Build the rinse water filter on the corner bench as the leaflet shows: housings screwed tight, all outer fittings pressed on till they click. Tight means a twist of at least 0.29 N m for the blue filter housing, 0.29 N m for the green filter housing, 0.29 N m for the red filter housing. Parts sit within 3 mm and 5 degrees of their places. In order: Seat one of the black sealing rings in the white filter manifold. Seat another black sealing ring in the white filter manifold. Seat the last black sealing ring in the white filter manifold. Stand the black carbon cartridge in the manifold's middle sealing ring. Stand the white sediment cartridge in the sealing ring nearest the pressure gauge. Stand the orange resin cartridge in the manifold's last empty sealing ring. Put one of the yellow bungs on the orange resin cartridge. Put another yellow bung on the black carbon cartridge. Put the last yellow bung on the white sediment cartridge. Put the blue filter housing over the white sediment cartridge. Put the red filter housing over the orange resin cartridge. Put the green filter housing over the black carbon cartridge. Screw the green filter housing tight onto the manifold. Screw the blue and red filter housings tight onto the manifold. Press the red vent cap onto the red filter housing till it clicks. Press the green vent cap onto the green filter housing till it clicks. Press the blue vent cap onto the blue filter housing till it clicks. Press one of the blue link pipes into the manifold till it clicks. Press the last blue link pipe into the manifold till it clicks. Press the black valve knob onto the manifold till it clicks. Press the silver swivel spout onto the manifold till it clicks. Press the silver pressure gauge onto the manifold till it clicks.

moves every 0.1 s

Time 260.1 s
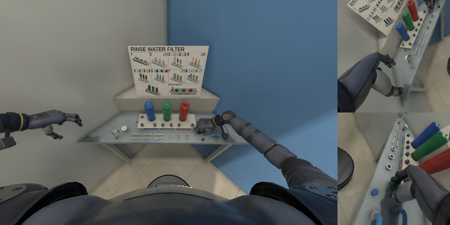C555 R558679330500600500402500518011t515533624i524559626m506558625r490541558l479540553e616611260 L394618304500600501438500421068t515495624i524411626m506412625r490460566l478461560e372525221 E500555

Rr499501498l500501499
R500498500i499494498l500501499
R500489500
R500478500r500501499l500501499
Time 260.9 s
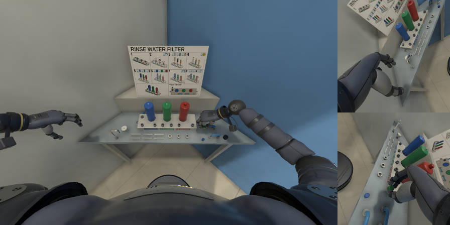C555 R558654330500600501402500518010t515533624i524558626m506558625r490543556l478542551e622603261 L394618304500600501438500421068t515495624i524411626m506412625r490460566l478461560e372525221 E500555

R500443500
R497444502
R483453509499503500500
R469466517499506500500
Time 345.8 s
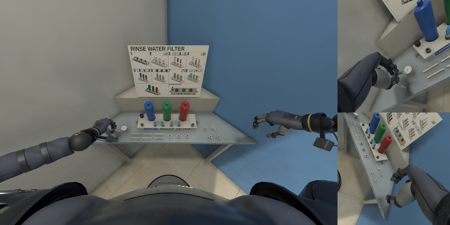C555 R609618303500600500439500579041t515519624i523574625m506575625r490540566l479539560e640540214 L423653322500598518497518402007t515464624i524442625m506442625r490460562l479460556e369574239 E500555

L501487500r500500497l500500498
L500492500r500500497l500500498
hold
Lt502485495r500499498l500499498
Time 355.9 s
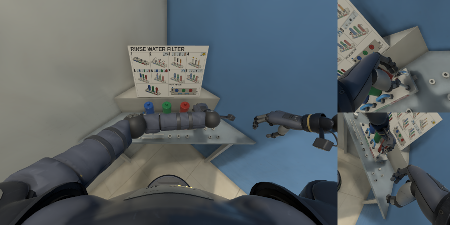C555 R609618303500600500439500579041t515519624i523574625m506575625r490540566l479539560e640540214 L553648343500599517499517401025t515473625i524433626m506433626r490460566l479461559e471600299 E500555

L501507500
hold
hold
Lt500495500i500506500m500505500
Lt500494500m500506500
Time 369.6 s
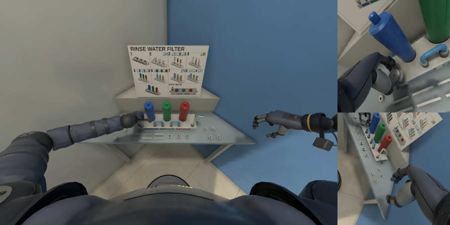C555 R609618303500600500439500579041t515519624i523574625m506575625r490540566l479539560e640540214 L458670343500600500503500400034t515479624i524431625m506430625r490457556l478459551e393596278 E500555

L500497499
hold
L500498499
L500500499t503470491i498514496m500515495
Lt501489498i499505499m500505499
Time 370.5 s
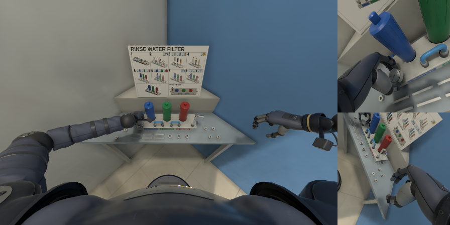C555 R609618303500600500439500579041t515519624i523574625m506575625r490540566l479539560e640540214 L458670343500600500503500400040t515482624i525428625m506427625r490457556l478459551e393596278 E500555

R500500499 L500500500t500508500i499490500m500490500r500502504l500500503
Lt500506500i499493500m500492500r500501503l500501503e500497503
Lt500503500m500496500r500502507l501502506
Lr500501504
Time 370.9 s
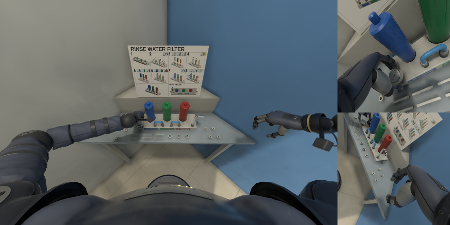C555 R609618303500600500439500579041t515519624i523574625m506575625r490540566l479539560e640540214 L458670343500600500503500400054t514488624i524420625m506419625r490459561l479460556e393595279 E500555

Lt501499500l500500503
Lr500500502l500500502
Ll500500502
Lr500500502
Lr500500502
L499498500
L498490499
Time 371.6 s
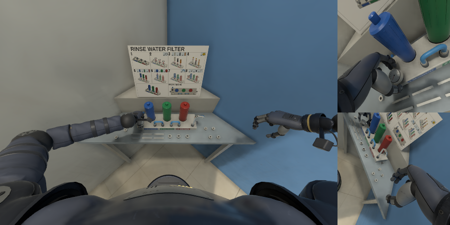C555 R609618303500600500439500579041t515519624i523574625m506575625r490540566l479539560e640540214 L458670343500600499503499400053t515488624i524420625m506419625r490460565l478461559e393595279 E500555

L495480497500501500500
L484472490500505500500
L472469482500509500500
L464469477500512500500
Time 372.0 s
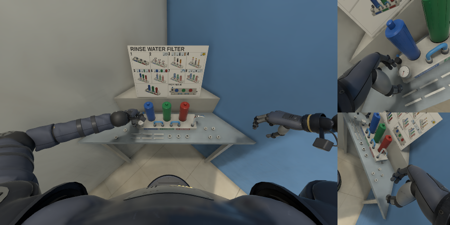C555 R609618303500600500439500579041t515519624i523574625m506575625r490540566l479539560e640540213 L451659339499600500496500400053t515488624i524420625m506419625r490460566l479461559e383587273 E500555

L460471475500513500500
L458471474500513499500
L459471475500513499500
L460471475499513500500
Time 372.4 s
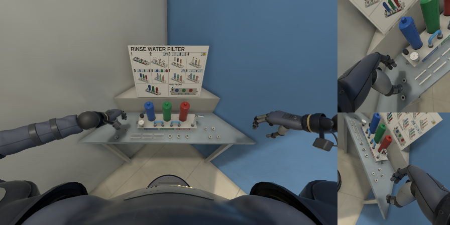C555 R609618303500600500439500579041t515519624i523574625m506575625r490540566l479539560e640540214 L433646328500600500476500403053t515488624i524420625m506419625r490460566l479461559e370569255 E500555

L459471475499513500500
L459472474499513500500
L459472475500513500500
L459472476500512500500
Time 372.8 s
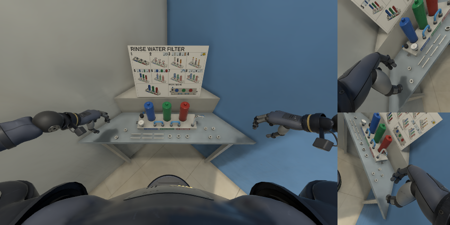C555 R609618303500600500439500579041t515519624i523574625m506575625r490540566l479539560e640540214 L415633317499600500458500409053t515488624i524420625m506419625r490460566l479461559e366552233 E500555

L460472476499512500500e505476459
L462474478499512500500e506483461
L465476480500511499500
L474482483500509499500
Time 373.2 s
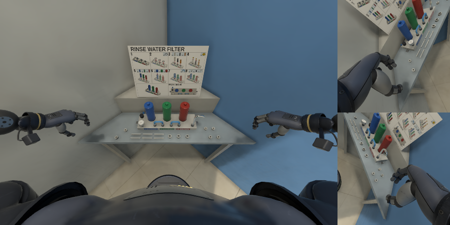C555 R609618303500600500439500579041t515519624i523574625m506575625r490540566l479539560e640540214 L400623308499600500445500417053t515488624i524420625m506419625r490460566l479461559e369544216 E500555

L483487489500507499500
L491494495
L497499499499501500500
hold
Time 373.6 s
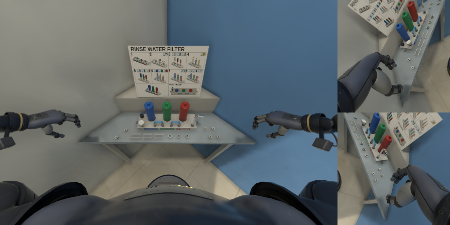C555 R609618303500600500439500579041t515519624i523574625m506575625r490540566l479539560e640540214 L394618304500600501438501421053t515488624i524420625m506419625r490460566l479461559e370543212 E500555

L500500500
hold
hold
hold
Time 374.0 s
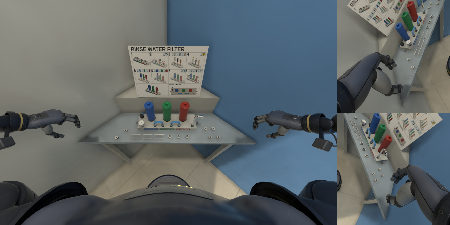C555 R609618303500600500439500579041t515519624i523574625m506575625r490540566l479539560e640540214 L394618304500600500438501421053t515488624i524420625m506419625r490460566l479461559e370543212 E500555

hold
hold
hold
hold
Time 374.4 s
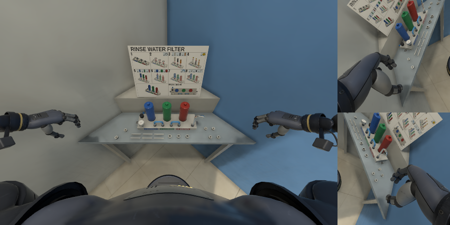C555 R609618303500600500439500579041t515519624i523574625m506575625r490540566l479539560e640540214 L394618304500600500438500421053t515488624i524420625m506419625r490460566l479461559e370543212 E500555

done
